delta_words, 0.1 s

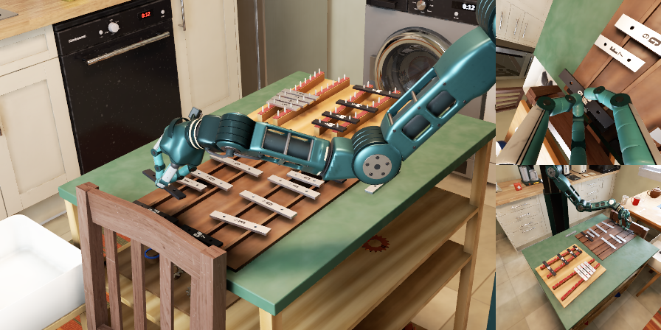R -214 716 1258, -51 81 30, 65 59 -49, 6, tips 0 -3 150, 17 10 153, -10 6 153. Base. Camera 802, -2 48 87, 100 5 0

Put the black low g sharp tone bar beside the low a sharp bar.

R right 27 up 31 away 31 tipaway 4 cw 3 tipleft 9 close 6t500509494i479488487m521488486 B500500500
